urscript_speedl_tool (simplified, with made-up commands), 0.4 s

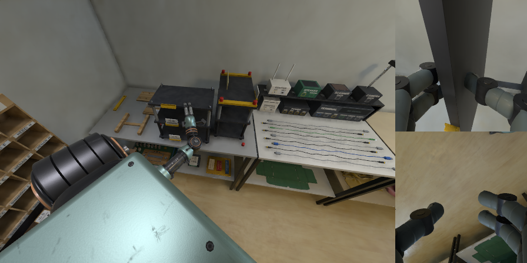R 344 730 -137, 17 98 -2, -61 12 78, 36, tips 0 -27 145, 12 26 147, -12 26 147. L -60 496 601, -18 -24 95, -7 97 23, 5, tips 0 10 141, 12 -12 145, -12 -12 145. Base. Head 40 50. Camera 1613, 0 77 64, 100 0 0

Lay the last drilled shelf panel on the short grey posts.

right: speedl(in_tool([0.001, -0.001, 0.000, 0.00, 0.00, 0.00]), a=5)
right: rq_move(182)
right: set_thumb([0.000, 0.000, 0.000])
right: set_index([0.000, 0.000, 0.000])
right: set_middle([0.000, 0.000, 0.000])
left: speedl(in_tool([0.001, 0.028, -0.010, -0.29, -0.01, -0.06]), a=5)
left: rq_move(255)
left: set_thumb([0.000, -0.007, -0.006])
left: set_index([0.000, -0.002, 0.000])
left: set_middle([0.000, 0.000, 0.000])
set_base([0.000, 0.000, 0.000])
set_head([0.00, 0.00])
